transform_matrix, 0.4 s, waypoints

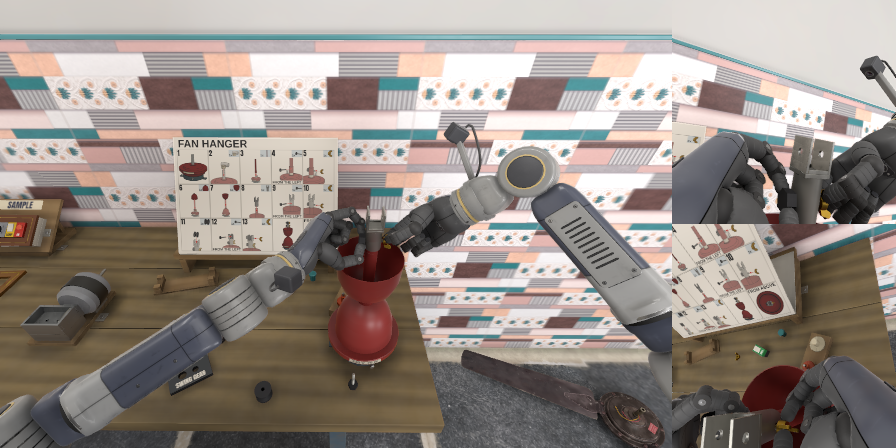R 526 -79 1043, -31 85 -43, 78 -3 -63, 1, tips 17 34 105, 18 58 108, 7 44 66, -9 40 58, -21 40 53. L 536 -49 1043, 30 -88 -37, -80 -2 -60, 5, tips 19 -32 107, 21 -60 109, 6 -45 63, -10 -43 56, -22 -42 51. Base. Head 0 36. Camera 121 0 1380, 81 0 -59, 0 -100 0
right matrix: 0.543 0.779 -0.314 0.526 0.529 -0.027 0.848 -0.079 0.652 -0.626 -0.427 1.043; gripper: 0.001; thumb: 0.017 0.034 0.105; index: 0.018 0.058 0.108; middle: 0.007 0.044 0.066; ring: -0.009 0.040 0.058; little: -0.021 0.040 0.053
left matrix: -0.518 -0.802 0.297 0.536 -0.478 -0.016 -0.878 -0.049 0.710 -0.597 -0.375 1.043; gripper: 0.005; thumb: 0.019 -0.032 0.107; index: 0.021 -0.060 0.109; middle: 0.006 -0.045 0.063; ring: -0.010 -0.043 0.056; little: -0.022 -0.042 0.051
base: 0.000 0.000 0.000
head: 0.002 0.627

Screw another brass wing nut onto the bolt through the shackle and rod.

right matrix: 0.690 0.602 -0.402 0.523 0.526 -0.035 0.850 -0.078 0.497 -0.798 -0.340 1.043; gripper: 0.000; thumb: 0.019 0.044 0.101; index: 0.021 0.047 0.102; middle: 0.007 0.045 0.063; ring: -0.010 0.041 0.057; little: -0.021 0.041 0.051
left matrix: -0.647 -0.667 0.370 0.538 -0.485 -0.014 -0.874 -0.049 0.588 -0.745 -0.315 1.043; gripper: 0.000; thumb: 0.020 -0.042 0.102; index: 0.021 -0.047 0.101; middle: 0.006 -0.045 0.062
